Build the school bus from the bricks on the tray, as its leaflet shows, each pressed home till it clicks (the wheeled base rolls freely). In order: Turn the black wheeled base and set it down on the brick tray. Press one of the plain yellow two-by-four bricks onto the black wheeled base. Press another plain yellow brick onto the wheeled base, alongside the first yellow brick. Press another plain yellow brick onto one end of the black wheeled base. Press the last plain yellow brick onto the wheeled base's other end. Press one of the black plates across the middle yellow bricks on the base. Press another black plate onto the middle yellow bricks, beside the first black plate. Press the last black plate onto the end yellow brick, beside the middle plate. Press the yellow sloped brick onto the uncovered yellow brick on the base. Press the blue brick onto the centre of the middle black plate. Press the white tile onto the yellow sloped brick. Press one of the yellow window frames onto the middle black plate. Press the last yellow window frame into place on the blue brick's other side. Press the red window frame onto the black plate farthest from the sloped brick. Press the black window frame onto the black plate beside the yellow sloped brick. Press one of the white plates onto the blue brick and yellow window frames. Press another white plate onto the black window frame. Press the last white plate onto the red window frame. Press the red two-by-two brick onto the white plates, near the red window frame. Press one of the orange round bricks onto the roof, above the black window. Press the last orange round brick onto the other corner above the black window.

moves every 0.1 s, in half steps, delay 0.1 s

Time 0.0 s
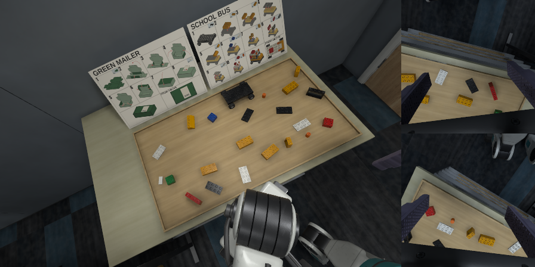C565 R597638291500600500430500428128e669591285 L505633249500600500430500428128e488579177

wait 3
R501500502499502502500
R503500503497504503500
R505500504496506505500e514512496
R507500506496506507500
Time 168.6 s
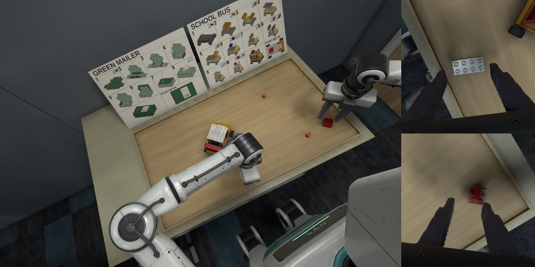C565 R592688337499600500592501462046e660622305 L507688291500600500480500598073e447605249

hold
hold
hold
hold
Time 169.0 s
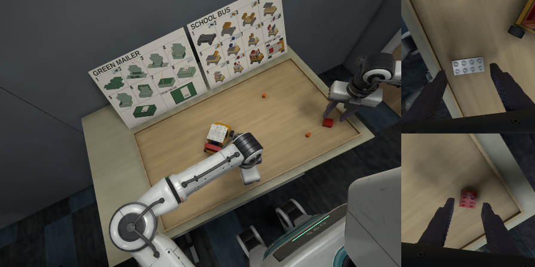C565 R595689338499600500592501462046e662623303 L507689291500600500480500598073e447605249

L500518500
L500538500e502512507
L500550500e503518509
L500552500500500500496e502522509
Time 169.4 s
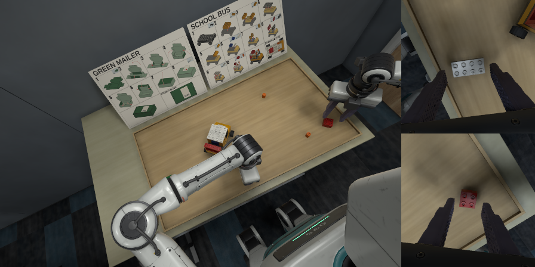C565 R595688338500600500592500462046e661623303 L507693291500600500480500598073e447607250

L500540500
L500524500
L500512500
hold
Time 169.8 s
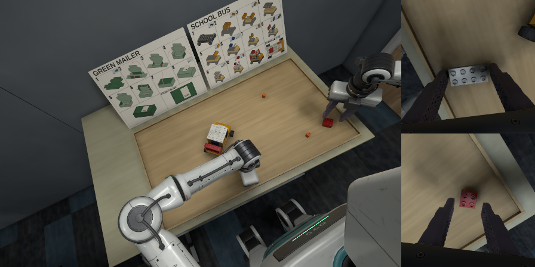C565 R595689338500600500592500462046e661623303 L507701291500600500480500598069e448611251

hold
L500498500500500500460
L500498500500500500460
L500500500500500500490
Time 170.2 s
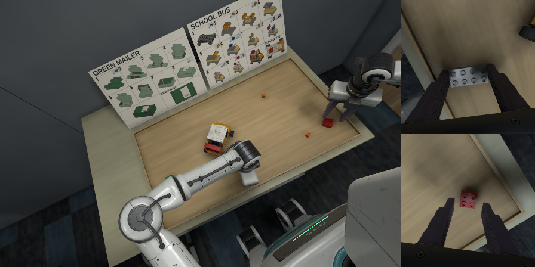C565 R595689338500600500592500462046e661623303 L507702291500600500480500598063e448611251

L500500500500500500490
L500496500500500500490
L500478500
L499458502
L491440508500492500500
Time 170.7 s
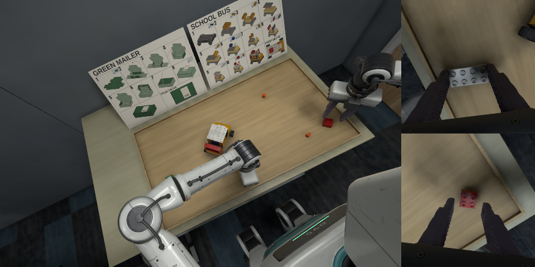C565 R595689338500600500592500462046e661623303 L507700291500600500480500598063e447610251

L483428514500482500500
L475424522500474500500e496462480
L469426528498468499500e501462484
L468434530498464499500
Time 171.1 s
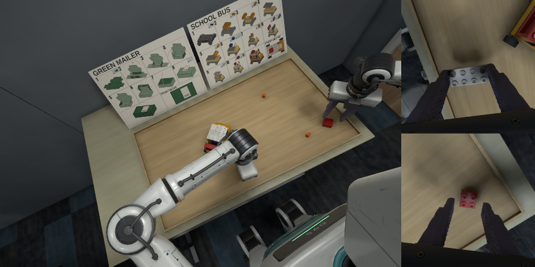C565 R595689338500600500592500462046e661623303 L504685294500600501469500595063e446603247

L466446530500464500500
L466464530501466502500
L466480530499466502500
L468492530500464500500
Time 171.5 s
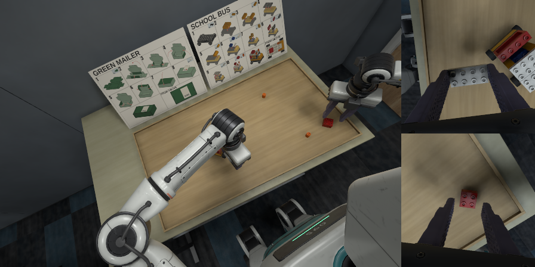C565 R595688338500600500592500462046e661623303 L496672300500600500444500583063e446598245

L466498532502464501500
L466502532502466501500e505498504
L468502530500466500500
L469500528500466500500
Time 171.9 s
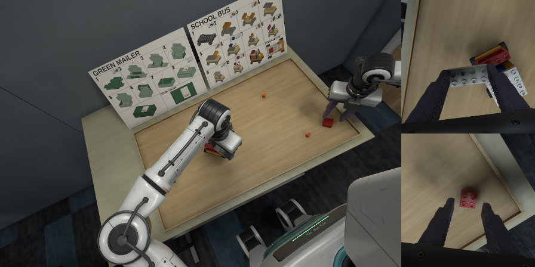C565 R595689338500600500592500462046e661623303 L489672307500600500424500564063e447598245

L469502526500468500500
L477502522502474501500
L482500518501480502500
L488500513499488502500
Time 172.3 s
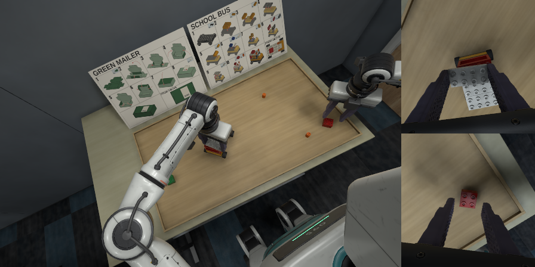C565 R595689338500600500592500462046e661623303 L483672313500600500410500544063e448599247

L491500508500494500500
L495500503500496500500
hold
hold
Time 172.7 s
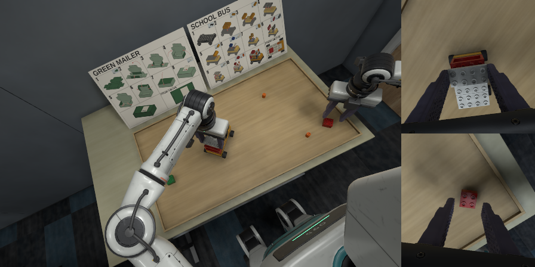C565 R595688338500600500592500462046e661623303 L480672315500600500407500538063e448600247

L501514498
L499524498500498500500
L498522499
L500514500
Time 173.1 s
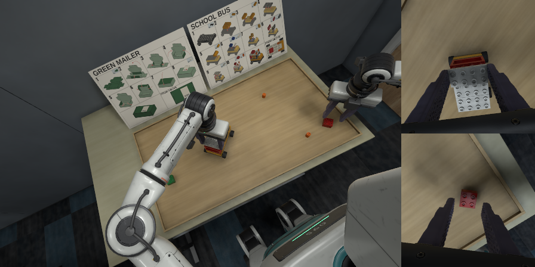C565 R595689338500600500592500462046e661623303 L480674315500600500407500537063e448601248

L500510500e499498498
L500510500e499498498
Le500500500
L500504500500500500500
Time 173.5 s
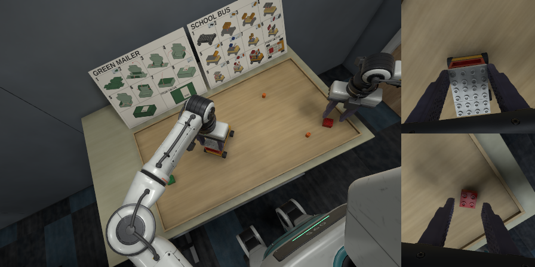C565 R595688338500600500592500462046e661623303 L480677315500600500407500537063e448601248

hold
hold
L501500498
L501496498
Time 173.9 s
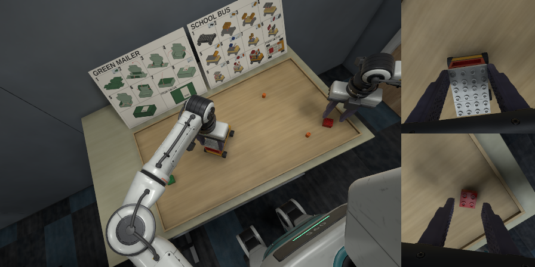C565 R595689338500600500592500462046e661623303 L480677315500600500407500537063e447601248

hold
hold
L500502500
L502506501
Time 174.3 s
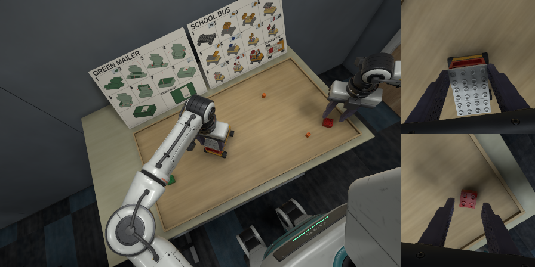C565 R595689338500600500592500462046e661623303 L480676315500600500407500537063e447601247

L500506500
hold
L500502500
hold
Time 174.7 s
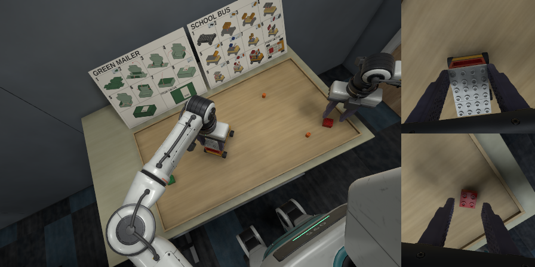C565 R595688338500600500592500462046e661623303 L481677315500600500407500537063e447601248

L500504500
L500512500
L500522500
hold
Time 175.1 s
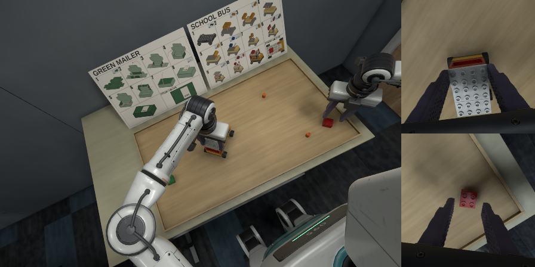C565 R595688338500600500592500462046e661623303 L481677315500600501407500537063e447602248

L499516498
L499516498
hold
R500504500
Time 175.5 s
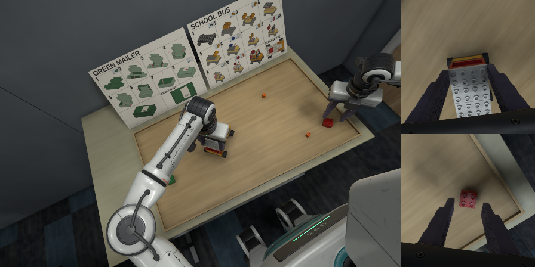C565 R595688338500600500592500462046e661623303 L481678315500600501407499537063e447602248

R499518502
R499534502
R499544502
R498546499500500500491 L499516498498500499510
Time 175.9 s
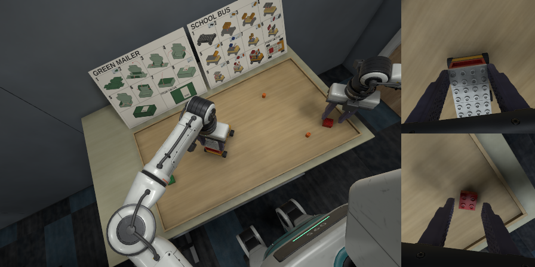C565 R595692338500600500592500462046e661624303 L481678315500600501407499537063e447602248

R498536499 L499508498498500499505
R499522502 L499500498
R499510502
hold
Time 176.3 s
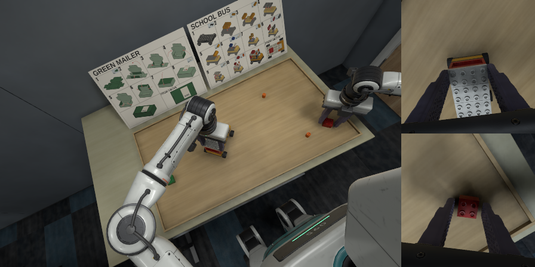C565 R595700338500600500592500462046e661625303 L480678315500600500407500537068e447602248

hold
R500500500500500500463 L500498500500500500505
hold
hold
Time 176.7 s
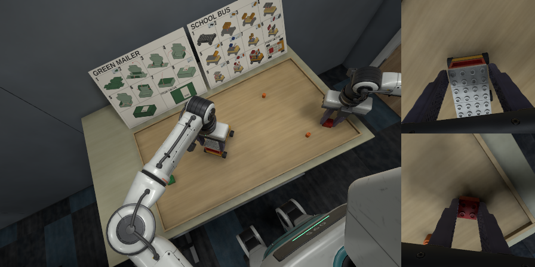C565 R595701338500600500592500462031e661625303 L480678315500600500407500537068e447602248

hold
R500496500 L502498501
R500478500 L502488501
R496458499 L503476497
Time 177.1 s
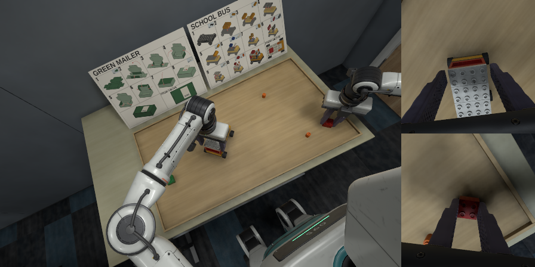C565 R595700338500600500592500462030e661625303 L481678315500600500407500537073e447602248

R478446496e488478513 L515472471e495476482
R456442493 L529476444e486470469
R430452490 L540488426e481474465
R411468484 L547500418e481480467
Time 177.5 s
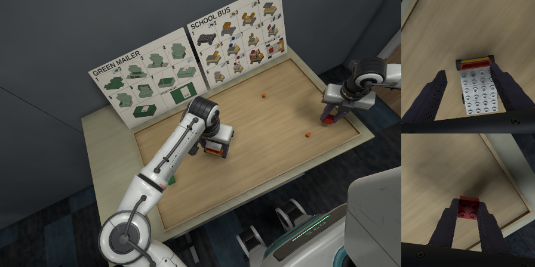C565 R590689337500600500592500462030e658621306 L484672308500600500407500537073e446597244

R403476484 L548518414e483486472
R401478483 L548532416e487494480
R401478483 L547540420e489498486
R400478485 L540542426e495502494
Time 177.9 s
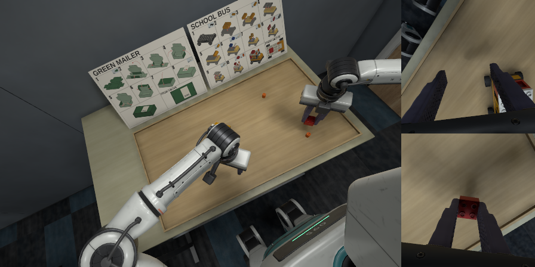C565 R569683334501600500592499462030e642611318 L495676290499600501407499537073e442594238

R400480485 L531534444e498502499
R403480484 L521524464
R403478484 L509512482
R401478483
